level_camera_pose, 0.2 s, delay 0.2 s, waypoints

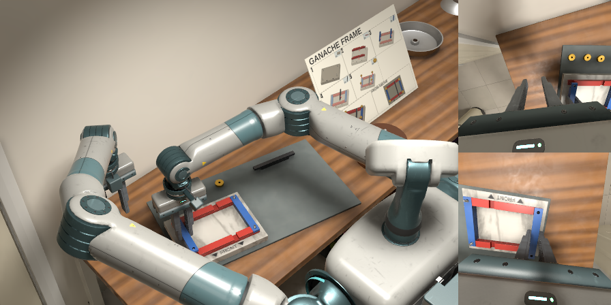R -164 1343 1042, 0 100 0, -89 0 -46, 19. L -334 1277 1062, 0 100 0, 81 0 59, 38. Base. Camera 1413, -2 71 70, 100 3 0
R459836510500600500411500454019 L416819516500600500581500559038 B500500500

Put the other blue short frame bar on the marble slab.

R459839511500600500411500454000 B500499500
